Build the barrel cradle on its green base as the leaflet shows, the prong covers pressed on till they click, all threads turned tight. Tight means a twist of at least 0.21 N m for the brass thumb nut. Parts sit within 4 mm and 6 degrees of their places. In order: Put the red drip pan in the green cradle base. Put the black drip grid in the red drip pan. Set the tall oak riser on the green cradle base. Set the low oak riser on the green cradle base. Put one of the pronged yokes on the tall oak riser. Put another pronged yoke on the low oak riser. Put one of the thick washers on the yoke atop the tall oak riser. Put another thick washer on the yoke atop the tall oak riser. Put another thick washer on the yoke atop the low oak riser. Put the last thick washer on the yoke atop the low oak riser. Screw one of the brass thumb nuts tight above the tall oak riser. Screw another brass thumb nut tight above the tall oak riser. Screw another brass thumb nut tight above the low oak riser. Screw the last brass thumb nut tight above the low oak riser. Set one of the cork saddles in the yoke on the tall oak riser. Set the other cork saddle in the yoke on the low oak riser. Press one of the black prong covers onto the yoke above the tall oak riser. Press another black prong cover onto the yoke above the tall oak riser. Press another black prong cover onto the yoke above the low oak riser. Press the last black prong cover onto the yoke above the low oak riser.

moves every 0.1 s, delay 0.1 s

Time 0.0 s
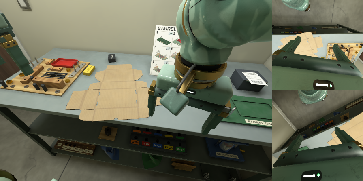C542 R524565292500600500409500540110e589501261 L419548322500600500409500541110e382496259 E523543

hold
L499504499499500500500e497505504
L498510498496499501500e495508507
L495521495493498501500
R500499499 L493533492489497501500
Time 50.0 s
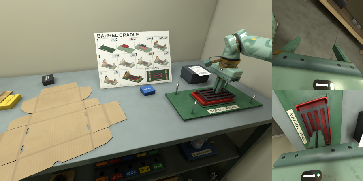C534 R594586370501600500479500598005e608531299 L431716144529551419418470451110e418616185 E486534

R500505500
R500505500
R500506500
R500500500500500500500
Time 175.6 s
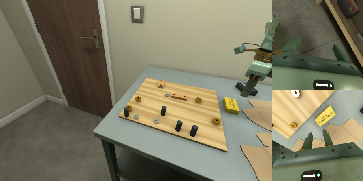C534 R604570345500600500579500562035e622532281 L431716144530551419418470451110e416616183 E486534

B514546559
B512540551
B510532541
B507525531
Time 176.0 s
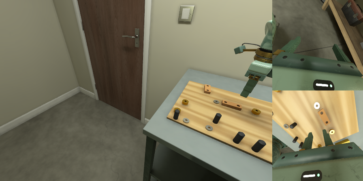C534 R604570345500600500579500562035e624532280 L431717144530551419418470451110e418616184 E486534

B505517522
B503508511
hold
hold
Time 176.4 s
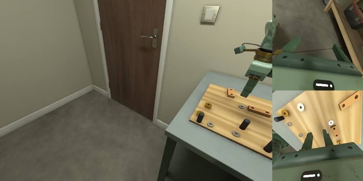C534 R604570346500600501579500562035e627532278 L431717144530551419418470451110e419616186 E486534

hold
hold
hold
hold
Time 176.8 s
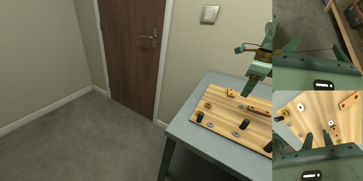C534 R604570346500600501579500562035e627532278 L431717144530551419418470451110e419616186 E486534

R507500505
R515501511
R525504518500501500500
R530508522
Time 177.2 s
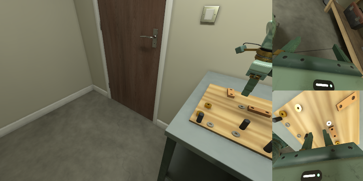C534 R608571349500600501579500562035e625532281 L431717144529551419418470451110e419616186 E486534

R526518519
R518527512
R509524506
R503516502501501500500
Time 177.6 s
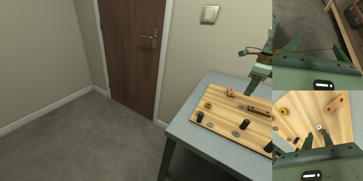C534 R617579356499600500579500561035e623534284 L431716144530551419418470451110e419616186 E486534

R500508500
hold
hold
hold
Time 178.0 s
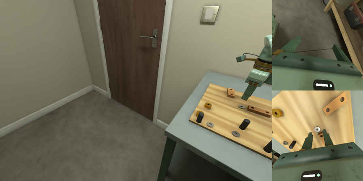C534 R618582356499600501580500560035e623535284 L431717144529551419418470451110e419616186 E486534

R500499499
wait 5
R499500500
hold
hold
R500499500
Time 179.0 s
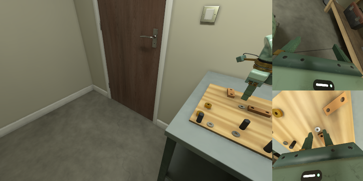C534 R617582356499600501580500560035e624535284 L431717144529551419418470451110e419616186 E486534

hold
R500500500
R501505499
R501510497
R501517496
R501522495
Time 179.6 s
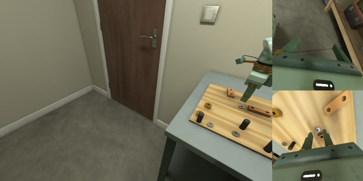C534 R618587355500600501580500560035e624536283 L431717144529551419418470451110e419616186 E486534

R501521497
R501518499
R501512499500501500500
R500507499
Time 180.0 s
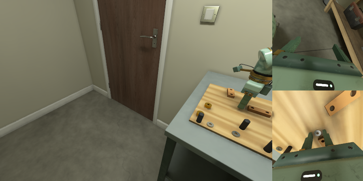C534 R618595355500600501580500560035e625539282 L431716144529551419418470451110e419616186 E486534

R500503499500500500500
R500501500
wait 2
R500500500500500500466
hold
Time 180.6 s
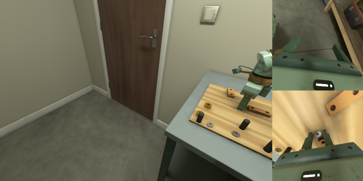C534 R618595355499600501580500560035e625539282 L431717144529551419418470451110e419616186 E486534

hold
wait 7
R500495500
R500486500
R500470500
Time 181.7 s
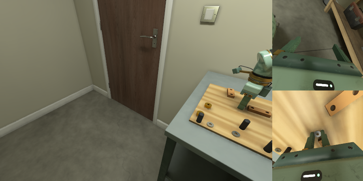C534 R618594355499600501580500560023e625539282 L431716144529551419418470451110e419616186 E486534

R500452499
R500438499
R500432500
R501434496500499499500e489467504
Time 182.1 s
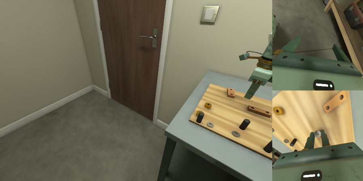C534 R618573355499600501580500560023e623531283 L431716144529551419418470451110e419616186 E486534

R505441490500497499500
R511454481499495500500
R516470472499493500500
R516484471499492500500
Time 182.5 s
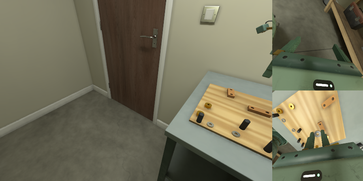C534 R621551349499600501577500564023e623521279 L431717144530551419418470451110e419616186 E486534

R512494478499493500500e511506485
R507499487
hold
hold
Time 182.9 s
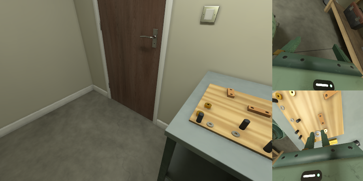C534 R626548341500600501572500570023e626523274 L431717144529551419418470451110e419616186 E486534

hold
B500499498
B500495494
B499488487
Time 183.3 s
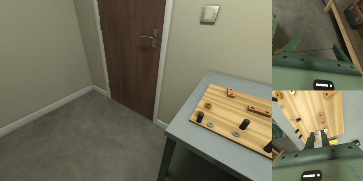C534 R626548341500600500572500570023e627523274 L431717144530551419418470451110e419616186 E486534

B498481480
B498475473
B498470466
B497465460
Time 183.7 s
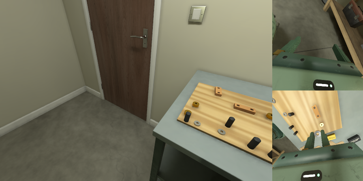C534 R626548341500600500572500570023e629523273 L431717144530551419418470451110e420616187 E486534

B496460454
B495456449
B495451445
B495448442
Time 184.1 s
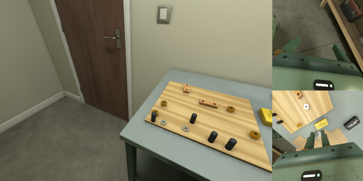C534 R626548341500600500572500570023e631523273 L431717144530551419418470451110e421616188 E486534

B494446438
B494443435
B493442434
B493442434
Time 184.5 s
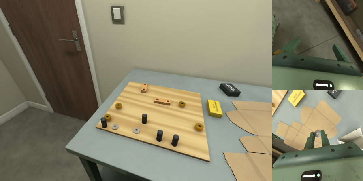C534 R626548341500600500572500570023e631523272 L431717144530551419418470451110e421616188 E486534

B493441433
B494442434
B494443436
B494445438
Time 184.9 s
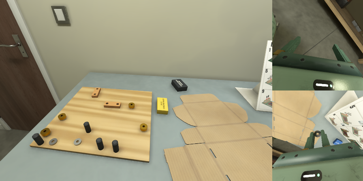C534 R626548341500600500572500570023e631523272 L431716144529551419418470451110e421616188 E486534

B494448441
B495451444
B496456450
B496460454
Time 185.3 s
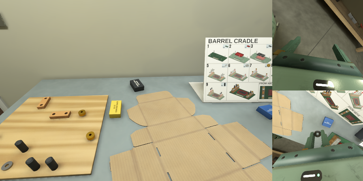C534 R626548341499600500572500570023e629523273 L430716144529551419418469451110e420616188 E486534

B496464460
B497470466
B498476473
B499482479
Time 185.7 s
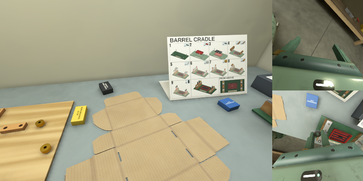C534 R626548341499600500572500570023e627523274 L430716144529551419418469451110e419616187 E486534

B500488487
B500494494
hold
hold
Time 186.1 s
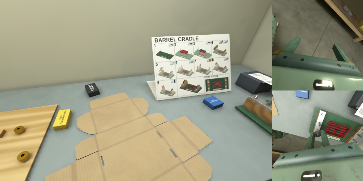C534 R626548341499600500572500570023e626523275 L430716144529551419418469451110e418616186 E486534

hold
hold
hold
hold
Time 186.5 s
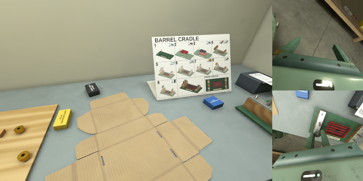C534 R626548341500600500572500570023e626523275 L431717144529551419418470451110e419616186 E486534

R500507503
R500517509
R500532516
R500542520500501500500
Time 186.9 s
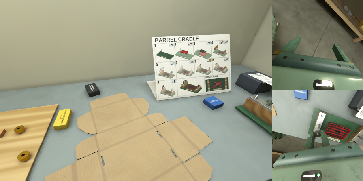C534 R626555345500600500572500570023e626526277 L431717144530551419418470451110e419616186 E486534

R500544521
R500539519
R500528514
R500517509
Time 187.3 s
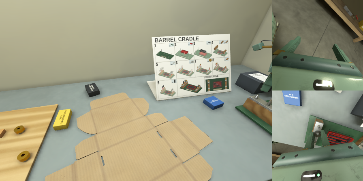C534 R626572352500600500572500569023e624531282 L431716144530551419418470451110e419616186 E486534

R500507504
hold
hold
hold
hold
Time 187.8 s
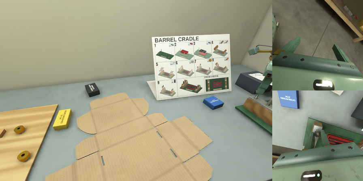C534 R626574354500600500572500569023e624532282 L431717144529551419418470451110e419616186 E486534

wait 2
R499501499
R499503499
R500505499
R500505499
R499505499
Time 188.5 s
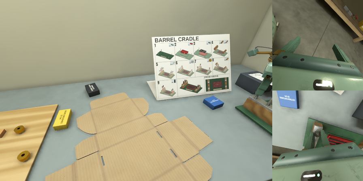C534 R625576353500600500572500569023e624533282 L431717144529551419418470451110e419616186 E486534

R500505500
R500505500
R500505500
R500506500
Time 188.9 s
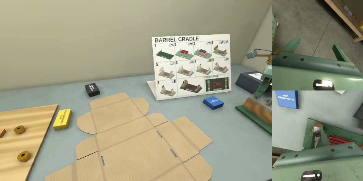C534 R625578353500600500572500569023e625534282 L431717144529551419418470451110e419616186 E486534

R500506500
R500505499
R500505499
R500505500
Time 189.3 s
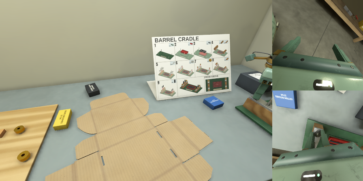C534 R625581353500600500572500569023e625535281 L431717144529551419418470451110e419616186 E486534

R500503500
hold
hold
R500500500
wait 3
